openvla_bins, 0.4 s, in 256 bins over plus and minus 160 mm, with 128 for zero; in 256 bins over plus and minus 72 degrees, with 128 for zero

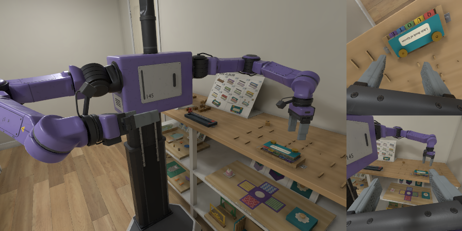R -82 2 512, 72 -21 66, 67 0 -74, 94. L 517 72 803, 6 94 35, 9 -35 93, 70. Base. Camera 505, -5 -93 -35

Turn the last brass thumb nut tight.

128 128 128 128 128 128 255 110 119 137 108 141 97 191 128 128 128
